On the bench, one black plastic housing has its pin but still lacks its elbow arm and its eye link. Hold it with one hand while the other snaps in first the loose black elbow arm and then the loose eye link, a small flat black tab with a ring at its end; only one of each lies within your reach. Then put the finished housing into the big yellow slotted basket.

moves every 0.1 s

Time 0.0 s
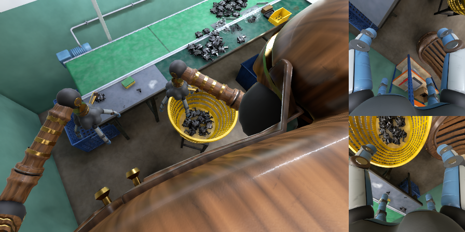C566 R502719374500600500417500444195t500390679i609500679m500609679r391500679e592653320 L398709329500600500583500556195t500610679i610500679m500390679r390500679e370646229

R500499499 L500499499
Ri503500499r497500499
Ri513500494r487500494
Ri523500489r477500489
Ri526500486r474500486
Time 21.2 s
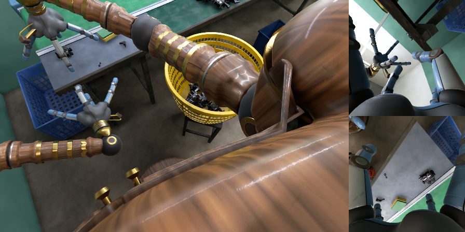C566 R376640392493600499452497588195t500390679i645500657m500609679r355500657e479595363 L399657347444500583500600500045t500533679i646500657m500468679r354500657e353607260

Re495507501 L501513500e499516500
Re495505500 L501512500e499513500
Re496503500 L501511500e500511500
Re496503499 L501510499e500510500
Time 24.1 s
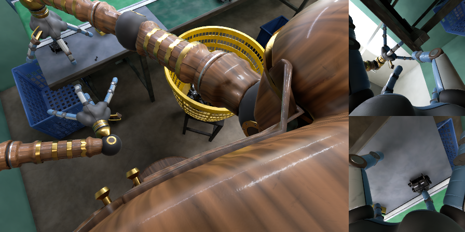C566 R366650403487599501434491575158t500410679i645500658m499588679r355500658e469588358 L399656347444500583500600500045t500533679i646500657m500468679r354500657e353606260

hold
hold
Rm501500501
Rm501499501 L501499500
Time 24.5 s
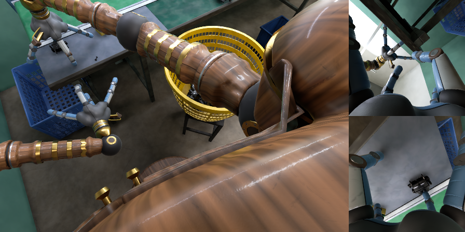C566 R366651403487599501434490575161t500410678i646500658m499591678r354500658e470589358 L399656347444500583500600500045t500533679i646500657m500468679r354500657e353606259

Rt500504501m501495501
R503499497t500510500m501489500
R504498495499500499500t500511500m501487500
R505498493499500498500t500508500m501496501
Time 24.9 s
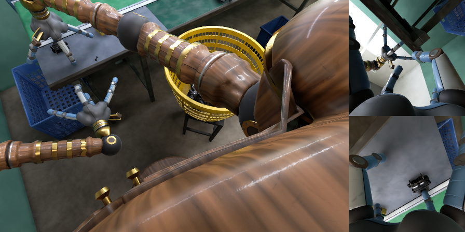C566 R366650403488599501435491575146t500419679i646500658m500585678r354500658e470589358 L399656347444500583500600500045t500533679i646500657m500468679r354500657e353606259

R506498490499500498500t500504500m500503500
R507498487498500498500t500503500
R508498486498500498500t500504500
R508497485498500498500t500507500
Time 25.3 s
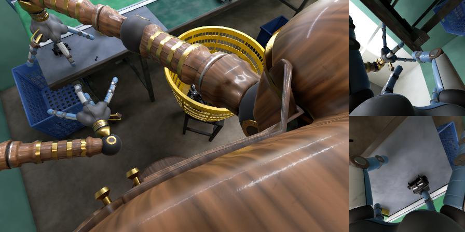C566 R369650398490600500434494575145t500424679i646500658m500588678r354500658e472592359 L399656347444500583500600500045t500533679i646500657m500468679r354500657e353606260

R508497486498500498500t500507500e502501502
R508497486497499498500
R508497486497500498500t500506500
R508498485498500498500t500510500
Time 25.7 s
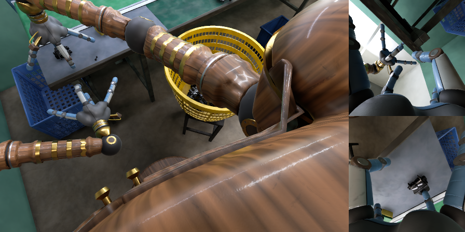C566 R371649392492600497434497575138t500431679i646500658m500588678r354500658e475594360 L399656347444500583500600500045t500533679i646500657m500468679r354500657e353606259

R508499485t500510500
R508499487499500499500t500511500
R507499489499500499500m500498501
R506499490t500502499i499500501m500491501r501500501
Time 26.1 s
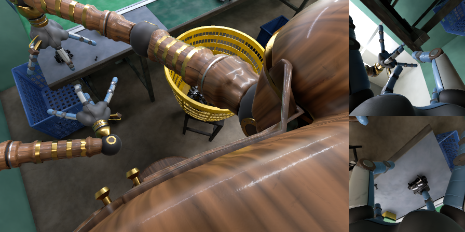C566 R375648386494600496434499575125t500444679i646500658m500589678r354500658e477598361 L399656347444500583500600500045t500533679i646500657m500468679r354500657e353606260

R504499492t500502499i493500506m500485501r507500506
Rt500504499m500483501
R502500499t500504499i492500506r508500506
Ri492500506r508500506
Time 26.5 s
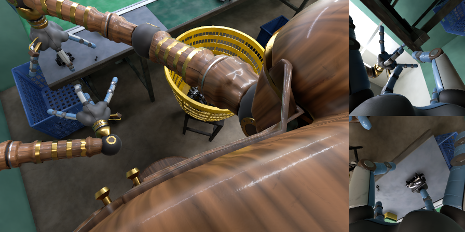C566 R375648384494600496434499575110t500448678i639500663m500577679r361500663e478600361 L399656348444500583500600500045t500533679i646500657m500468679r354500657e353606260

Ri492500506r508500506
Ri492500505r508500505
Ri492500505r508500505
Ri492500505r508500505
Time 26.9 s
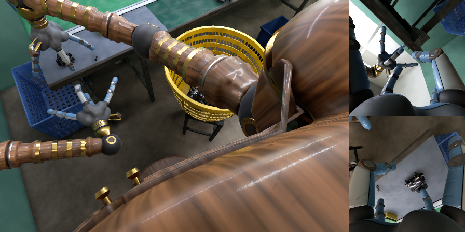C566 R375648384494600496434499575107t500449677i629500670m500576679r371500670e478600361 L399656348444500583500600500045t500533679i646500657m500468679r354500657e353606260

Ri492500505r508500505
Ri491500505r509500505
Ri494500503r506500503
Ri496500502r504500502
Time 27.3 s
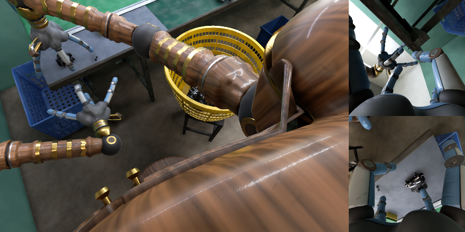C566 R375648384494600496434499575107t500449677i620500675m500575679r380500675e478600361 L399656348444500583500600500045t500533679i646500657m500468679r354500657e353606260

Ri497500501r503500501
Ri497500501r503500501
Ri497500501r503500501
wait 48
R502500499
R501496500
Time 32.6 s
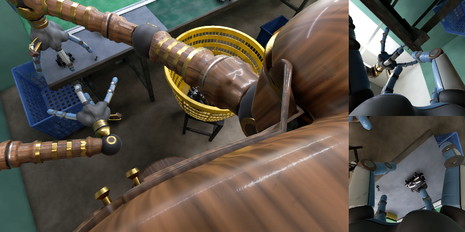C566 R375648384494600496434499575107t500449677i616500677m500575680r384500677e478600361 L399656348444500583500600500045t500533679i646500657m500468679r354500657e353606260

R500492502
R496491506t500508499m500489498
R491494510t500509499
R489497512t500498502i530500481m500499500r470500481
